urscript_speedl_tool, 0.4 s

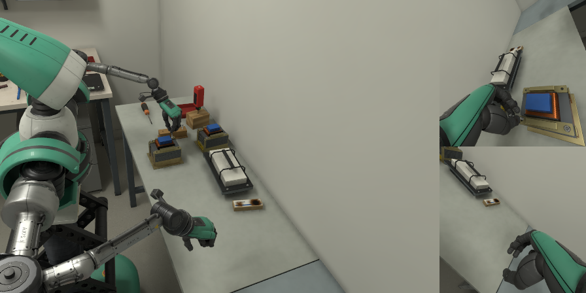R 3 814 617, 0 100 0, 84 0 54, 30, tips 15 25 124, 24 69 126, 6 70 125, -10 40 66, -22 39 59. L -153 869 1288, 1 100 0, -87 0 50, 2, tips 15 -38 125, 24 -55 125, 7 -55 125, -10 -40 65, -21 -39 59. Base. Camera 1005, 5 59 80, 100 -8 0

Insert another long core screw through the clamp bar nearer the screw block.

speedl(in_tool([0.000, 0.000, 0.000, 0.00, 0.00, 0.00]), a=5) # right
rq_move(176) # right
set_thumb([0.000, 0.000, 0.000]) # right
set_index([0.000, 0.000, 0.000]) # right
set_middle([0.000, 0.000, 0.000]) # right
set_ring([0.000, 0.000, 0.000]) # right
set_little([0.000, 0.000, 0.000]) # right
speedl(in_tool([-0.002, 0.006, 0.014, 0.00, 0.00, 0.00]), a=5) # left
rq_move(255) # left
set_thumb([0.000, 0.000, 0.000]) # left
set_index([0.000, 0.000, 0.000]) # left
set_middle([0.000, 0.000, 0.000]) # left
set_ring([0.000, 0.000, 0.000]) # left
set_little([0.000, 0.000, 0.000]) # left
set_base([0.000, 0.000, 0.000])
